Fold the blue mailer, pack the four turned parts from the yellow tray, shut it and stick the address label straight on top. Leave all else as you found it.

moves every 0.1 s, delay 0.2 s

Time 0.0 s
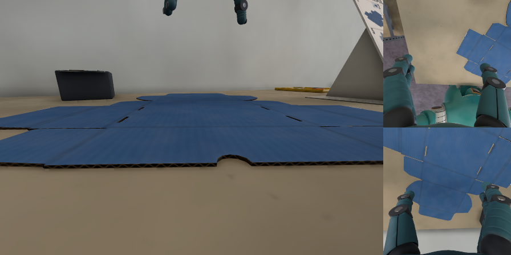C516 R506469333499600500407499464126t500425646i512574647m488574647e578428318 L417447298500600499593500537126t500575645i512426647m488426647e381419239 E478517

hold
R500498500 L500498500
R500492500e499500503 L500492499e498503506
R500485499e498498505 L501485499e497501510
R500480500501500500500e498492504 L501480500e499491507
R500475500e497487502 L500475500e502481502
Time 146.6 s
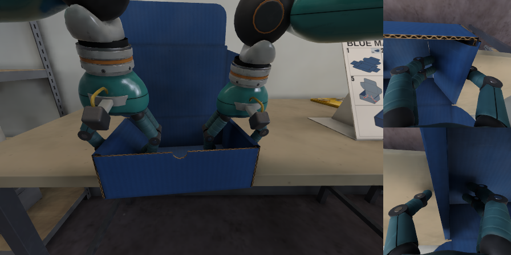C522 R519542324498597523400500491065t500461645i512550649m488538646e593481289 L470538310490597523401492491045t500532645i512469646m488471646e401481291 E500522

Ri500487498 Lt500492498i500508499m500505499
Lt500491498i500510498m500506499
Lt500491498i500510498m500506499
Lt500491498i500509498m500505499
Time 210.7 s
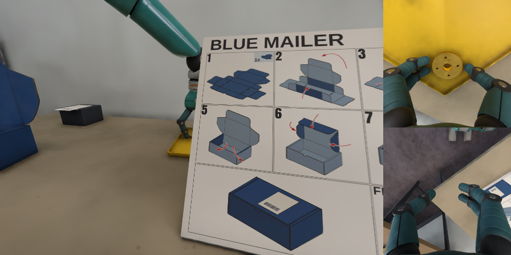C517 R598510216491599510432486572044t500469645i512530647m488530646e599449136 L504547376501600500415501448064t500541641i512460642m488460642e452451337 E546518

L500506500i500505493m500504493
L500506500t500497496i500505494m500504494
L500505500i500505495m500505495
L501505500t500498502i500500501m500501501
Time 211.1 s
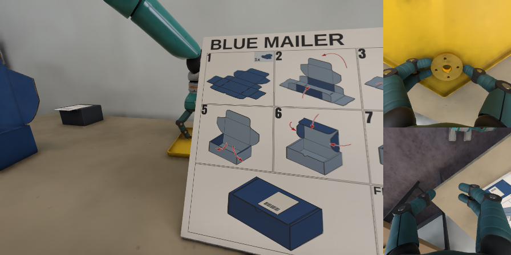C517 R598510216491599510432486572044t500469645i512530647m488530646e599449136 L503548376500600500415500448055t500537634i512466634m488465634e453451337 E546518

L501505500t500496505i500501502m500502502
Lt500490504i500504501m500504501
Lt500489502i500507498m500507498
L502507501i500508496m500508496
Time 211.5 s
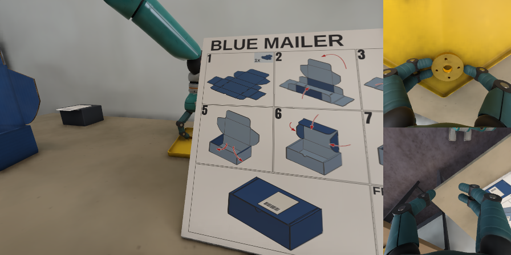C517 R598510216491599510432486572044t500469645i512530647m488530646e599449136 L503548376499600500415499448054t500538635i512467634m488467634e454452337 E546518

Lt500488497i500508495m500508495
Lt500488496
hold
L502505501
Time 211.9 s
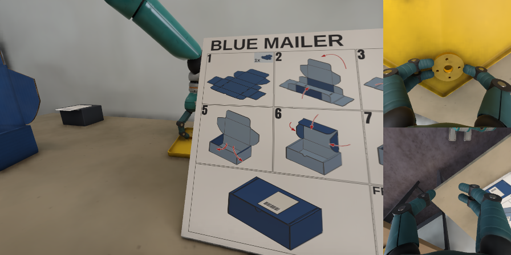C517 R598510216491599510432486572044t500469645i512530647m488530646e599450136 L503548376499600499415498448051t500538635i512470631m488469631e454452337 E546518

L502500501
L500492500
L493477494501502499500
L484467486501504500500
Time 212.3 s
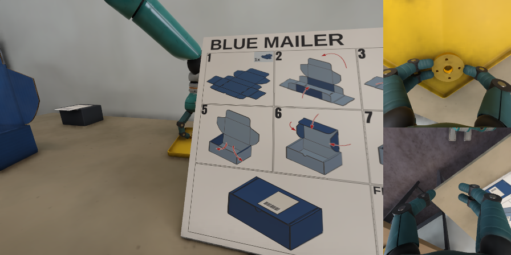C517 R598510216491599510432486572044t500469645i512530647m488530646e599449136 L503548376499600499415499448051t500537634i512469631m488469631e454452337 E546518

L473475476500507500500
L464490468499510500500
L460498465499511500500
L460499465500510500500
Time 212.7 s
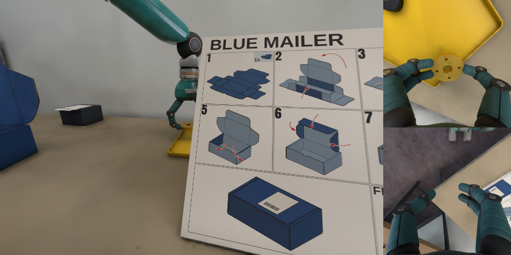C517 R598510216491599510432486572044t500469645i512530647m488530646e599449136 L495538368500600500411500455051t500537635i512469631m488469631e441444336 E546518

L459498466500509500500
L459497467499508500500
L458496468499507500500
L457495469499506501500
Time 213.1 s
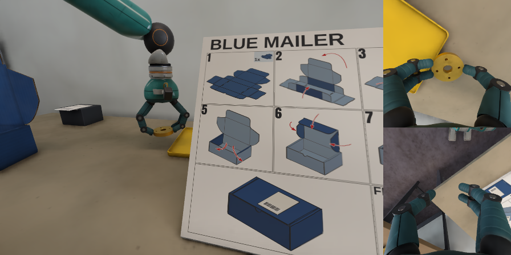C517 R598510216491599510432486572044t500469645i512530647m488530646e599449136 L477538353501600501405501469051t500537635i512469631m488469631e417445331 E546518

L458495469499506501500e449523468
L458495470499506501500e453520463
L455494471499506501500e456519457
L455492474499506500500e460518452
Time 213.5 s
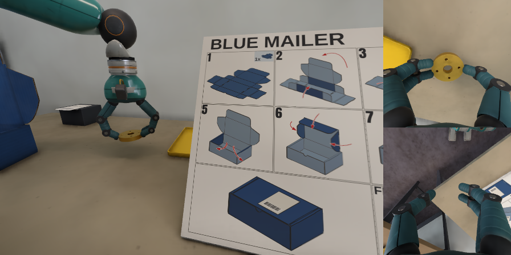C517 R598510216491599510432486572044t500469645i512530647m488530646e599449136 L458536340500600500402501479051t500537635i512469631m488469631e393455319 E546518

L453490480499506500500e463516447
L451487487500505501500e470522446
L451484494500505501500e477520449
L451482498499504501500
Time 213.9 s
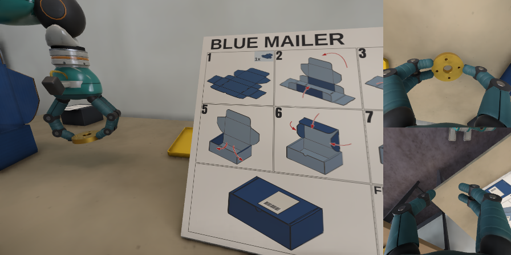C517 R598510216491599510432486572044t500469645i512530647m488530646e599449136 L438532330501600500401501487051t500537635i512469631m488469631e374463298 E546518

L451480501499504501500
L451481502499504500500
L450484500499503500500
L449488498500502501500
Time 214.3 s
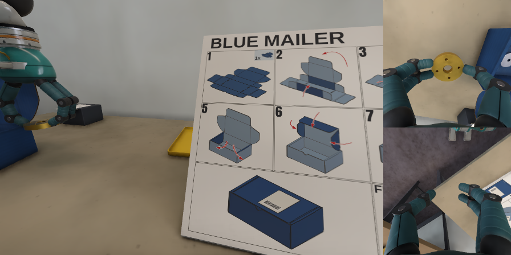C517 R598509216491599510432486572044t500469645i512530647m488530646e599449136 L416523330500600500400500494051t500537635i512469631m488469631e366468278 E546518

L449493494500502501500
L448497491
L448500489
L448501488
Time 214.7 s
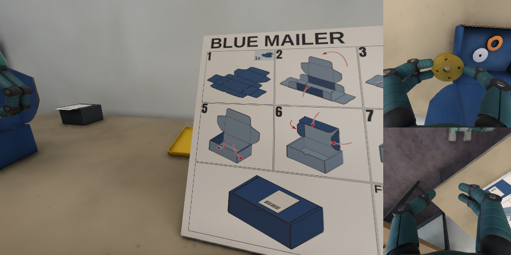C517 R598509216491599510432486572044t500469645i512530647m488530646e599449136 L394519328500600500400500497051t500537635i512469631m488469631e364468263 E546518

L449502488
L450504488
L455514489
L462525491
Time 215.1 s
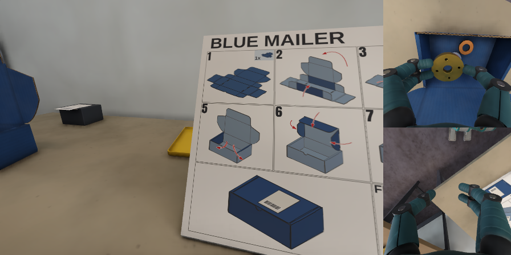C517 R598509216491599510432486572044t500469645i512530647m488530646e599449136 L371520324500600500400500497051t500537635i512469631m488469631e364469251 E546518

L476538495
L490546498
L498542499
L500533500
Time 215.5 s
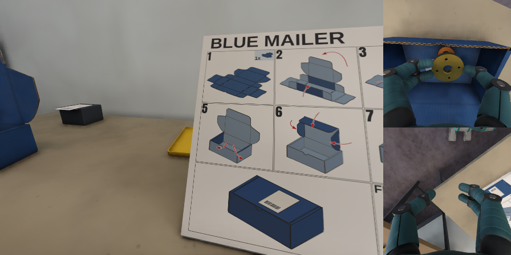C517 R598509216491599510432486572044t500469645i512530647m488530646e599449136 L357533321500600500400500497051t500537635i512469631m488469631e365474247 E546518

L500522500
L501514500500500500500
L501506500
hold
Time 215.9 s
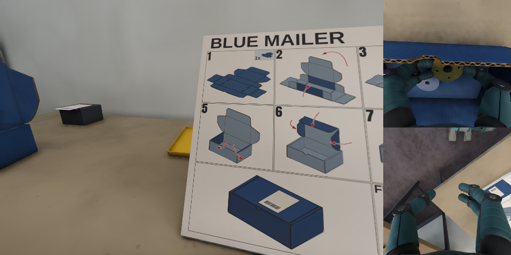C517 R598509216491599510432486572044t500469645i512530647m488530646e599449136 L357546321500600500400500497050t500536635i512469631m488469631e365482247 E546518

hold
L500504500t500492498i500506499m500506499
Lt500497500i500502500m500502500
Lt500501501i500499500m500499500
Lt500502503i500498502m500498502
